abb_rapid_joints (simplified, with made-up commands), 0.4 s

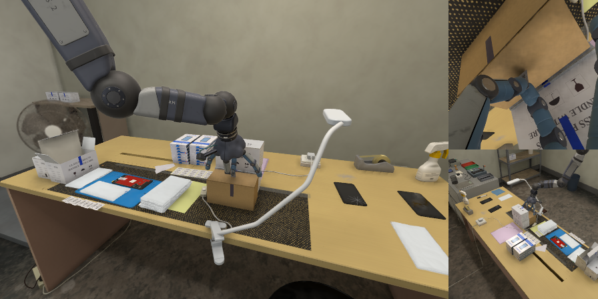R joints 55 16 73 -52 -67 -4, 346 -267 123, 37 -1 -93, 93 0 37, 0, tips 0 -4 144, 90 0 145, 0 5 145, -90 0 145. Torso joints 486. Base. Camera -277 -440 445, 89 29 -36, 31 -95 0
MoveAbsJ [55.3,15.6,73.2,-51.7,-67.5,-3.8], v10, fine, tool0;
g_MoveTo 0.0;
Set_thumb [0.0,-4.5,144.3];
Set_index [90.3,0.0,145.1];
Set_middle [0.1,4.7,145.5];
Set_ring [-90.0,0.0,144.9];
Set_torso [486.2];
Set_base [0.0,0.0,0.0];

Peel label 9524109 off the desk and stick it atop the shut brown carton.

MoveAbsJ [46.4,22.4,64.2,-34.2,-80.8,-12.3], v200, fine, tool0;
Set_thumb [0.0,-5.5,144.3];
Set_index [90.6,0.0,145.0];
Set_middle [-0.3,5.3,145.6];
Set_ring [-89.7,0.0,145.0];
Set_base [0.0,0.2,0.0];
